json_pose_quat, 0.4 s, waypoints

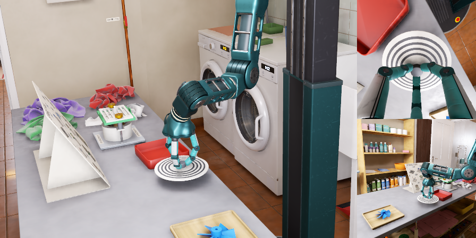R 385 159 875, 1 -1 -100, -49 87 -1, 20, tips 0 -18 152, 16 9 152, -17 10 152. Base. Camera 625 1483 1514, -17 -92 -35, -98 20 -7
{"arm": {"position": [0.385, 0.159, 0.875], "rotation": [0.002, -0.255, 0.967, -0.006], "gripper": 0.020, "thumb": [0.000, -0.018, 0.152], "index": [0.016, 0.009, 0.152], "middle": [-0.017, 0.010, 0.152]}, "base": [0.000, 0.000, 0.000]}

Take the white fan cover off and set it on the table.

{"arm": {"position": [0.382, 0.166, 0.850], "rotation": [0.001, -0.259, 0.966, -0.002], "gripper": 0.005, "thumb": [0.000, 0.002, 0.141], "index": [-0.008, -0.005, 0.136], "middle": [0.009, -0.005, 0.135]}}
